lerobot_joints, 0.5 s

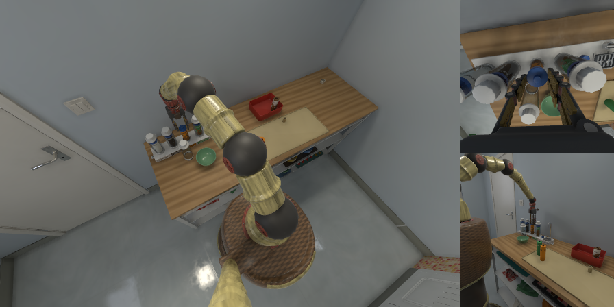R joints -9 48 24 59 0 50 -166, 764 110 180, 0 0 -100, -9 -100 0, 48. Torso joints 402. Base. Camera 39 162 1055, 41 -23 -88, -48 -88 0
{"j1.pos": -8.5, "j2.pos": 47.7, "j3.pos": 23.6, "j4.pos": 58.5, "j5.pos": -0.2, "j6.pos": 50.0, "j7.pos": -166.4, "grip.pos": 36, "t1.pos": 402.0, "forward.pos": 0.0, "left.pos": 0.0, "turn_left.pos": 0.0}

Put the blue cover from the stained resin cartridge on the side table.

{"j1.pos": -8.6, "j2.pos": 44.1, "j3.pos": 23.3, "j4.pos": 60.6, "j5.pos": -0.3, "j6.pos": 51.8, "j7.pos": -166.3, "grip.pos": 30, "t1.pos": 402.0, "forward.pos": 0.0, "left.pos": 0.0, "turn_left.pos": 0.0}
